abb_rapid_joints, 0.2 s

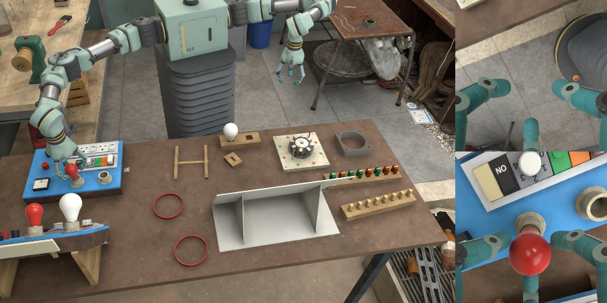R joints 99 68 -100 58 -122 109 111, 473 -627 930, 0 0 -100, 92 40 0, 48, tips 0 -32 147, 28 16 146, -28 16 146. L joints 114 60 -102 122 -112 113 -71, 392 291 1005, -1 1 -100, -10 -100 -1, 50, tips 0 33 147, 29 -16 147, -28 -16 146. Torso joints 323. Base. Camera 1441 -453 1903, -62 28 -73, 40 92 1
T_ROB_R: MoveAbsJ [98.7,68.3,-100.0,58.0,-121.6,109.3,110.6], vmax, fine, tool0;
T_ROB_R: g_MoveTo 48.1;
T_ROB_R: Set_thumb [0.0,-32.1,146.6];
T_ROB_R: Set_index [27.6,15.8,146.3];
T_ROB_R: Set_middle [-28.3,15.7,146.5];
T_ROB_L: MoveAbsJ [114.3,60.1,-101.8,122.3,-111.7,112.9,-71.5], vmax, fine, tool0;
T_ROB_L: g_MoveTo 49.7;
T_ROB_L: Set_thumb [0.0,33.0,146.8];
T_ROB_L: Set_index [28.6,-16.5,147.0];
T_ROB_L: Set_middle [-28.2,-16.3,146.3];
Set_torso [323.0];
Set_base [0.0,0.0,0.0];

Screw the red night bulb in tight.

T_ROB_R: MoveAbsJ [100.5,68.3,-103.1,58.0,-119.6,108.2,72.1], vmax, fine, tool0;
T_ROB_R: g_MoveTo 49.3;
T_ROB_R: Set_thumb [0.0,-32.4,146.6];
T_ROB_R: Set_index [28.5,16.8,146.3];
T_ROB_R: Set_middle [-28.4,15.8,146.5];
T_ROB_L: g_MoveTo 49.4;
T_ROB_L: Set_thumb [0.0,32.8,147.0];
T_ROB_L: Set_index [28.0,-16.0,146.8];
T_ROB_L: Set_middle [-28.0,-16.2,146.9];
Set_base [-0.1,-0.2,0.0];
